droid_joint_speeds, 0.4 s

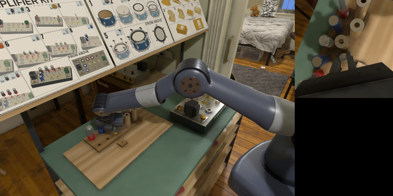R joints -42 75 34 -27 68 -92, 622 377 51, 33 -26 -91, -60 -80 1, 20. Torso joints 542. Base. Camera -27 611 647, 71 -46 -54, -56 -83 -2

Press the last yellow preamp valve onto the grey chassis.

[0.00, -0.07, 0.00, 0.01, 0.06, -0.03, 0.92, 0.000, 0.000, 0.000, 0.000]
